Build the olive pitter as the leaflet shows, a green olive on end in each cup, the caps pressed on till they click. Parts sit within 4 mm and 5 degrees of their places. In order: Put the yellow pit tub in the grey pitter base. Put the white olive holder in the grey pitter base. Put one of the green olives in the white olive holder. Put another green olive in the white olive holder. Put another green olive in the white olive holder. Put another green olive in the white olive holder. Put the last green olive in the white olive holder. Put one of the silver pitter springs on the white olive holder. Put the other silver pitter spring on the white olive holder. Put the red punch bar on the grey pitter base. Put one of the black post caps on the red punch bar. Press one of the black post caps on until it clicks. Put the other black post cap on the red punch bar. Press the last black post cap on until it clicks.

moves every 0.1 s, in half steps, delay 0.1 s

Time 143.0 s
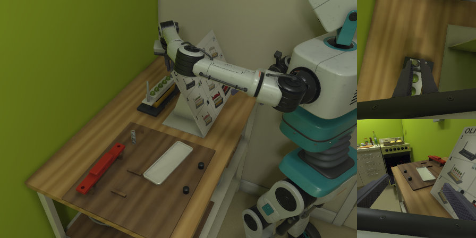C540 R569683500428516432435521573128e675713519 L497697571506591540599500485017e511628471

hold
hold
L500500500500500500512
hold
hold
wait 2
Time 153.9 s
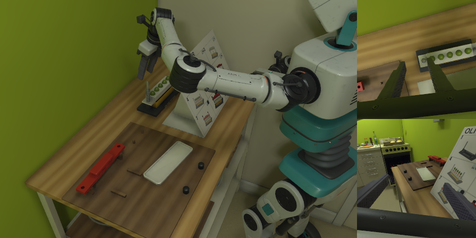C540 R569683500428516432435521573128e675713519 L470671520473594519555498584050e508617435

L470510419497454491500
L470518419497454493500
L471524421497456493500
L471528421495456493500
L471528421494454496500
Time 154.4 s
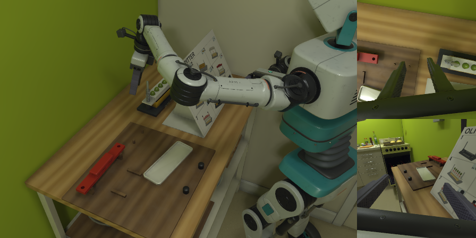C540 R569683500428516432435521573128e675713519 L461674496477597506511497599050e508620426

L471526421495454498500
L471526421497456497500
L471528421495456498500
L469528422494456500500e507508478
L471526423494456502500
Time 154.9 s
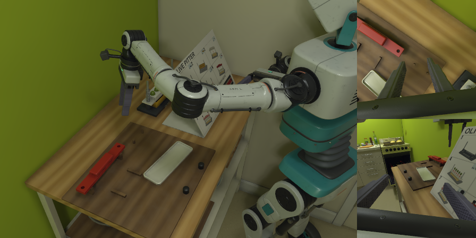C540 R569683500428516432435521573128e675713519 L453682474480598492467501595050e509625419

L471524423494456502500
L471526421494454502500
L471526421493454505500
L471526421494456507500
L471526423494458507500
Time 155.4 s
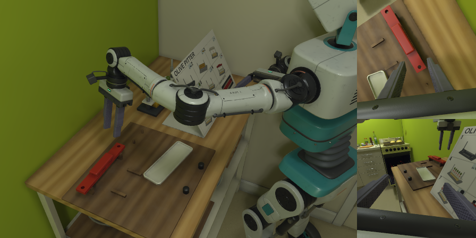C540 R569683500428516432435521573128e675713519 L445689452484597479430504571050e510628415

L474526431494460507500
L477528438492466507500
L483528453494474507500
L489528470498484505500
L494520483499492503500
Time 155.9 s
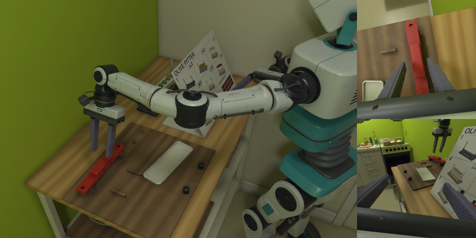C540 R569683500428516432435521573128e675713519 L439697435487594470411502545050e510631414

L497510493498496501500
hold
hold
hold
L499516503503500501500
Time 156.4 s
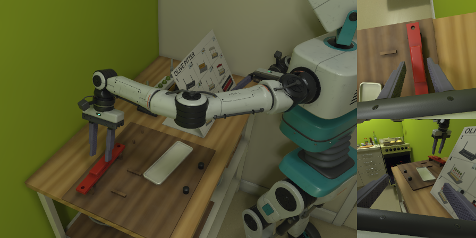C540 R569683500428516432435521573128e675713519 L438699434487594468410502543050e510631414

L499534503503500503500
L501544502
L501546502501500502500
L498542501
L500532500
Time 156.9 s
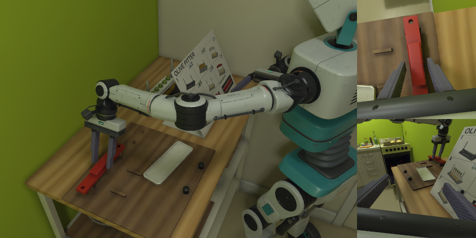C540 R569683500428516432435521573128e675713519 L438709434486594470410500543050e510633414

L500518500
hold
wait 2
L500500500500500500477
hold
hold
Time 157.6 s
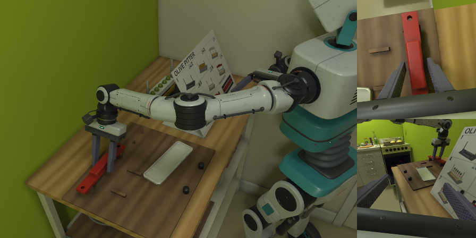C540 R569683500428516432435521573128e675713519 L438712434486594470410500543050e510634415

hold
hold
hold
L500486500
L500462500
L505444507500510496500
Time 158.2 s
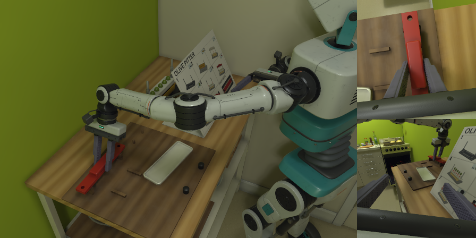C540 R569683500428516432435521573128e675713519 L438712434486594470410500543036e510634414

L512438521502526489500
L517446534503542484500
L522464541504552482500
L523478545503558480500
L524482547506560481500
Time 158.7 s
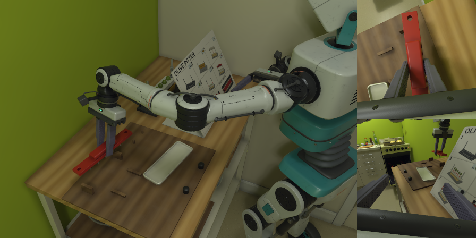C540 R569683500428516432435521573128e675713519 L442697441488596476427508567036e510632413

L524480547506560483500
L523480545506560483500
L523480545507560485500
L523480545508560486500
L526480546510560488500
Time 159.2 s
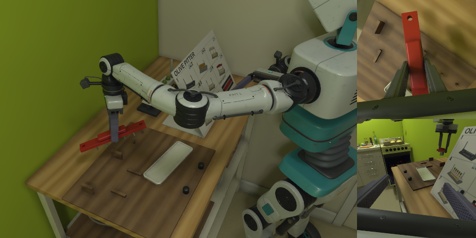C540 R569683500428516432435521573128e675713519 L448692454494599487478512597036e510630414

L526480546510560488500
L523480545509562490500
L523480545510562492500
L524480547512560493500
L524478547513560495500e497488510
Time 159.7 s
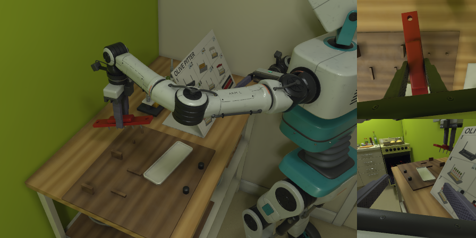C540 R569683500428516432435521573128e675713519 L455687466500600498537502593036e509629416

L523478545513560495500e499486509
L523478545514560497500
L523480545515562499500
L523480545517562500500
L526478546517560500500
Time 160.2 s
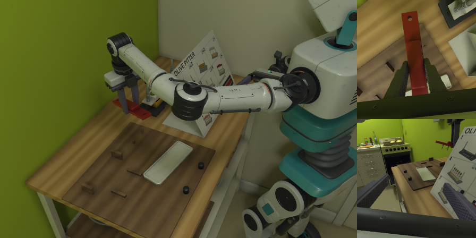C540 R569683500428516432435521573128e675713519 L461681479506599509582490556036e509627419

L526478546516560503500
L523478545517560504500
L523478545519558506500
L524478547520558508500
L524480549520558508500
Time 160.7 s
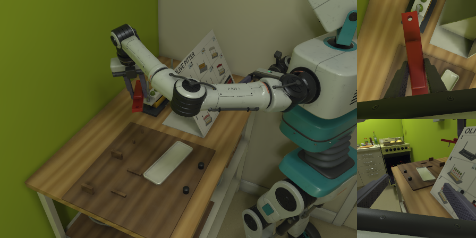C540 R569683500428516432435521573128e675713519 L468675492512597521599488500036e508626422

L527482550518552508500e497492514
L527488550515544507500e497490516
L524492549513532506500e497494516
L522498541508516504500e496498517
L515500529503506503500e498496511
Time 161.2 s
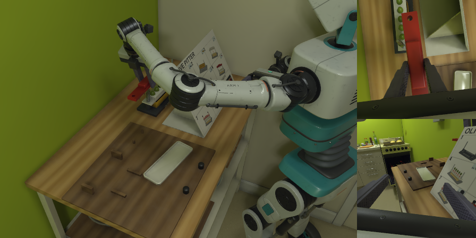C540 R569683500428516432435521573128e675713519 L475672505516594530589499455036e507625426

L507500512
L501498502502500499500
hold
L499500498
hold
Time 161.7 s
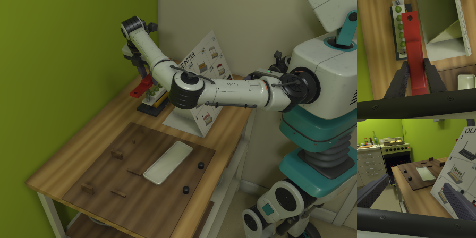C540 R569683500428516432435521573128e675713519 L477672509516594531588500452036e507624427

L501500504
L504500522
L508498544
L513498563
L516500577
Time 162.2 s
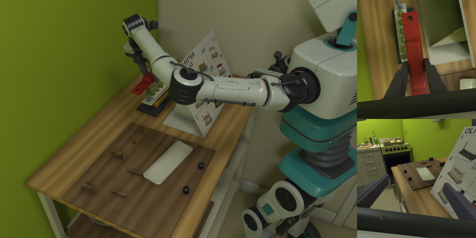C540 R569683500428516432435521573128e675713519 L478672514517594531588500453036e507623431

L516500584
L515500586
L514500584
L515502580
L514510567
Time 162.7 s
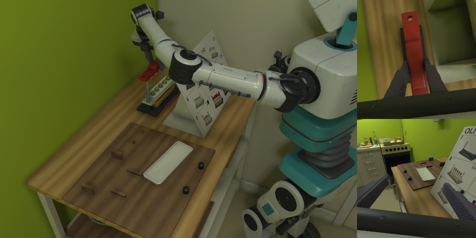C540 R569683500428516432435521573128e675713519 L483673539517594530588500452036e507621451

L510520550
L503528526
L501534508
L500530500
L499524498500502500500
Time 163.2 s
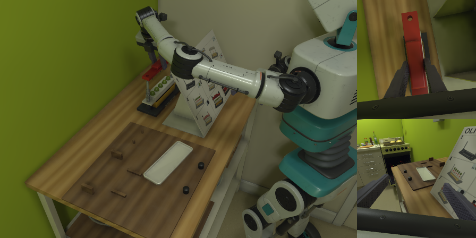C540 R569683500428516432435521573128e675713519 L485680548516594531588500453036e508623461

L500520500
L502520499e498502501
L502512499500500500500e499498498
L500502500
hold
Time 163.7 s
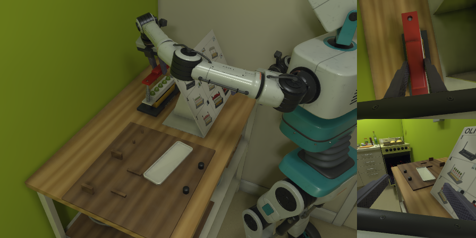C540 R569683500428516432435521573128e675713519 L485685548517594531588500452036e508624460

hold
L500516500
L500534500
L500536500
L500528500
L500514500
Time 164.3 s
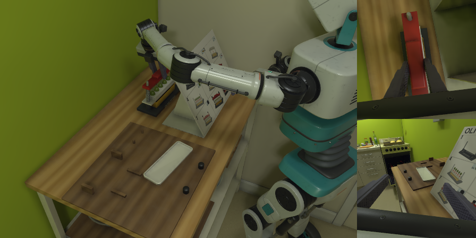C540 R569683500428516432435521573128e675713519 L485691548517594530588500452036e507627460

hold
L500500500
hold
L500500500500500500510
hold
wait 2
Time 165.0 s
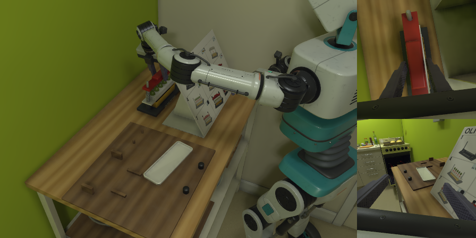C540 R569683500428516432435521573128e675713519 L485692548517594530588500452046e507628460

L500496500
L500474500
L499448498
L498426488
L495418470
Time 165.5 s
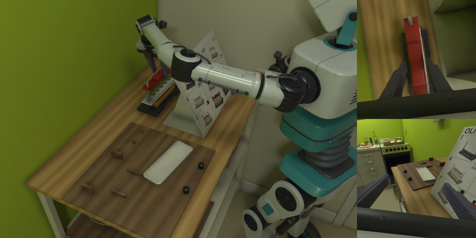C540 R569683500428516432435521573128e675713519 L485684548517594530588500452046e508625460

L491446435499500496500
L487484402496502495500
L490514386
L497528384499502496500e496516393
L505538383499504496500
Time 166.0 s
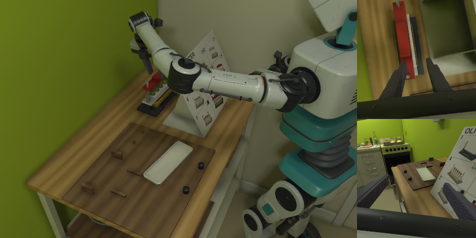C540 R569683500428516432435521573128e675713519 L482677525518594529587498451046e506623443

L512540383497504497500
L518540382497502497500
L528538385
L535538389497502499500
L541536391
